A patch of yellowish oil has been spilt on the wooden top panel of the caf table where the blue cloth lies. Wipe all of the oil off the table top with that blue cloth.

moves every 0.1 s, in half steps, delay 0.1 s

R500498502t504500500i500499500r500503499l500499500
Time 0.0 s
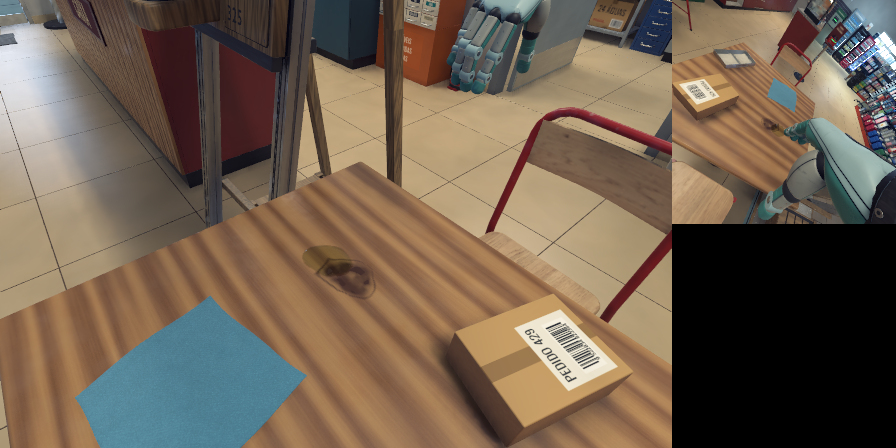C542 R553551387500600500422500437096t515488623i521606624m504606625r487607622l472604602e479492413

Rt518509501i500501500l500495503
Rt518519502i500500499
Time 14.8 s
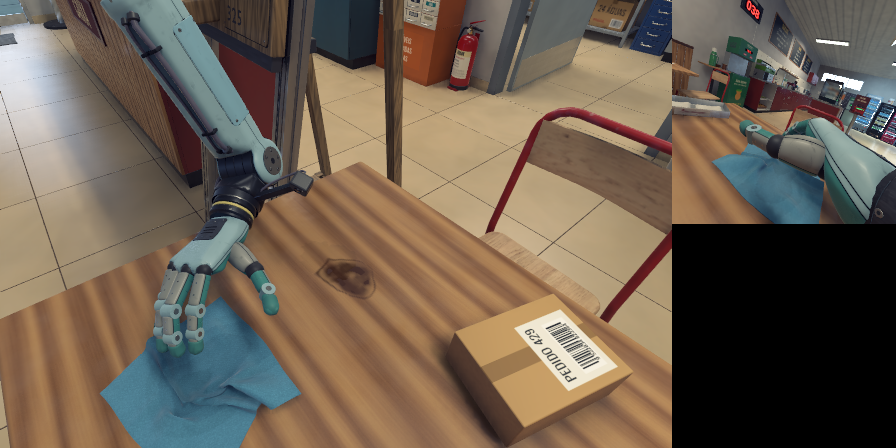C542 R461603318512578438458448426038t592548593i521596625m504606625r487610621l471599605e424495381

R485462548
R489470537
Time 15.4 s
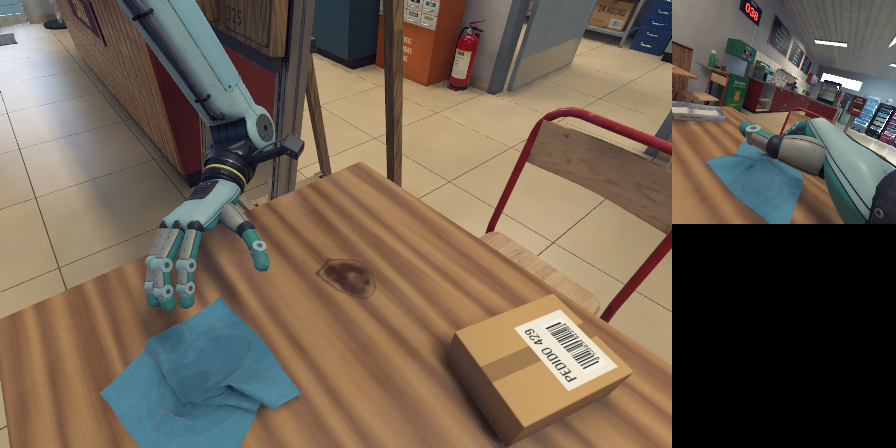C542 R458596326512578439458448426038t592548593i521596625m504606625r487610621l471599605e422486384

hold
Rt500499500
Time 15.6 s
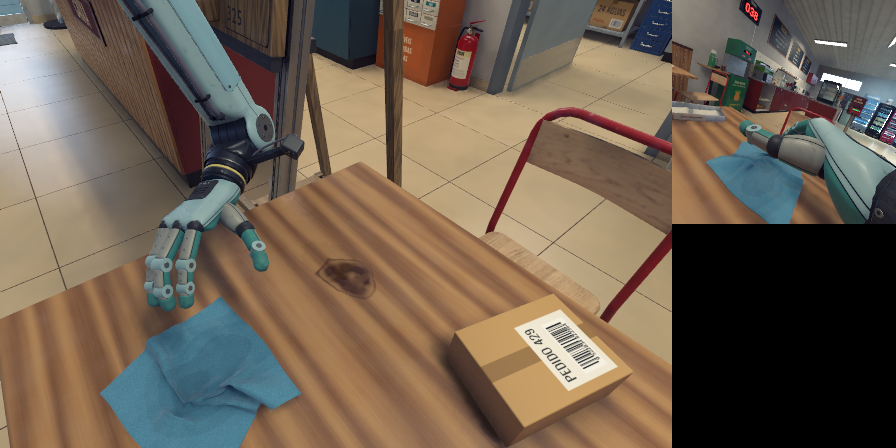C542 R458596326512578439458448426038t592548593i521596625m504606625r487610621l471599605e422486384

hold
hold
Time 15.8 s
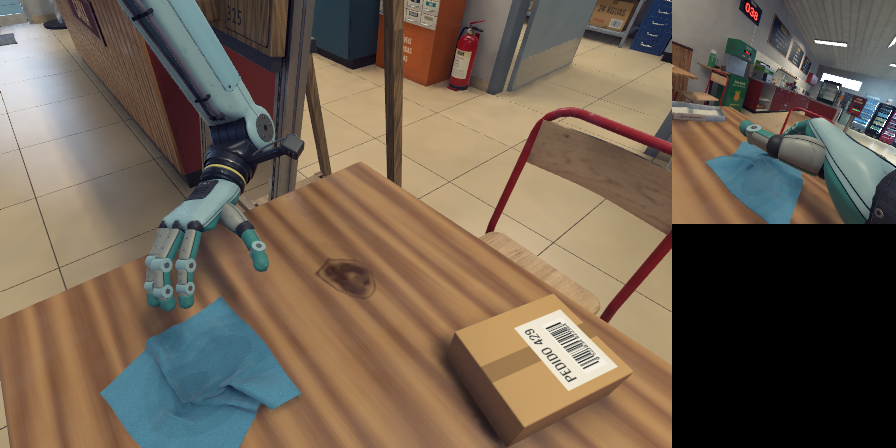C542 R458596326512578439458448426038t592548593i521596625m504606625r487610621l471599605e422486384

hold
Rt500501500
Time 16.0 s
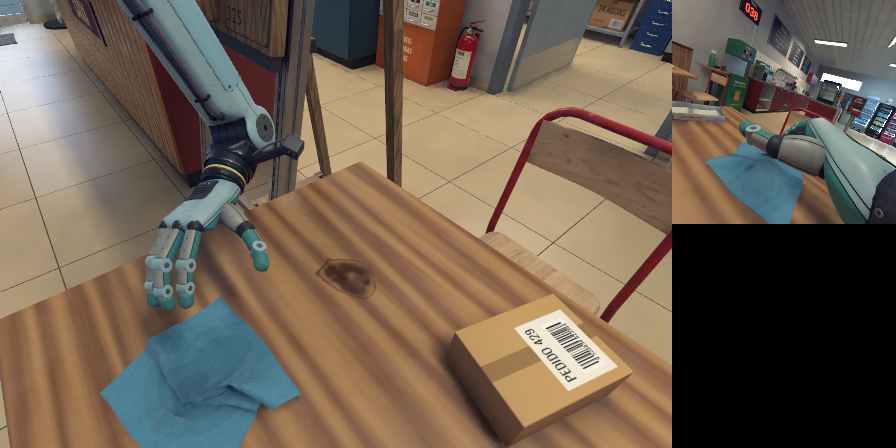C542 R458596326512578439458448426039t592548593i521596625m504606625r487610621l471599605e422486384

hold
hold
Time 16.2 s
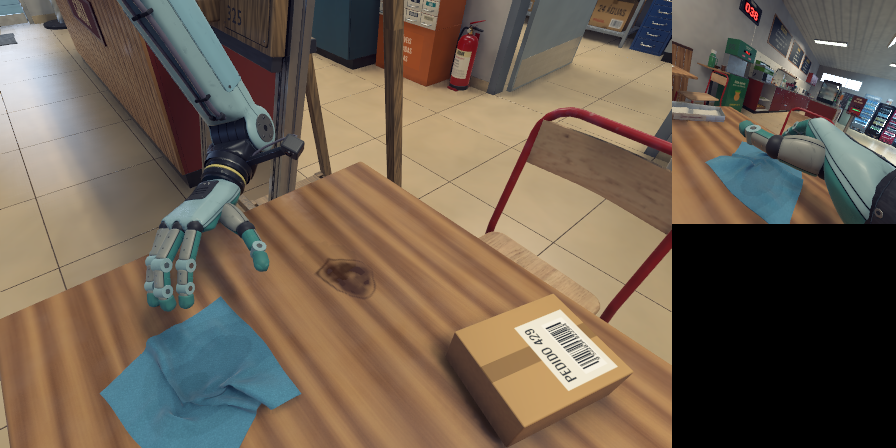C542 R458596326512578439458448426038t592548593i521596625m504606625r487610621l471599605e422486384

hold
Rt500499500
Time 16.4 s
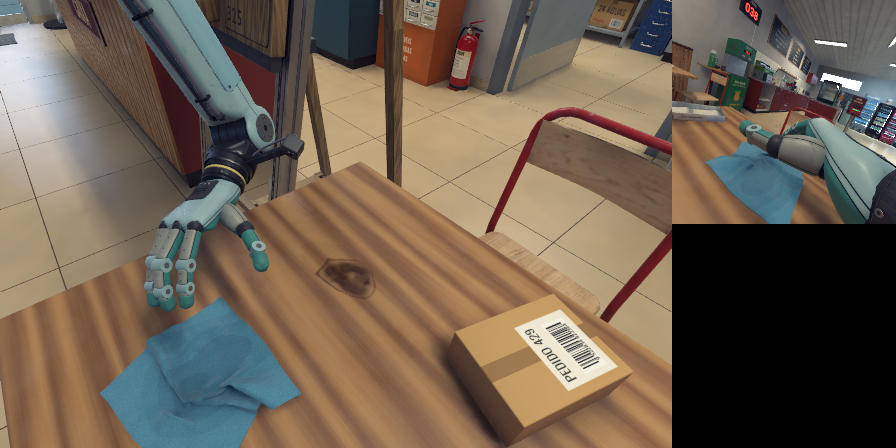C542 R458596326512578439458448426038t592548593i521596625m504606625r487610621l471599605e422486384

hold
hold
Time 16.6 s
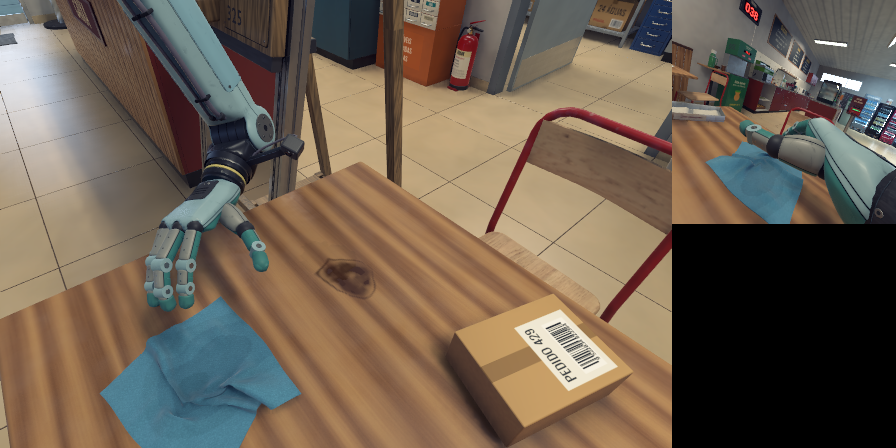C542 R458596326512578439458448426038t592548593i521596625m504606625r487610621l471599605e422486384

hold
Rt500501500
hold
hold
hold
Rt500499500l501500501
hold
Rl501500500
hold
Rt500501500
hold
hold
hold
Rt500499500
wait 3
Rt500501500
done
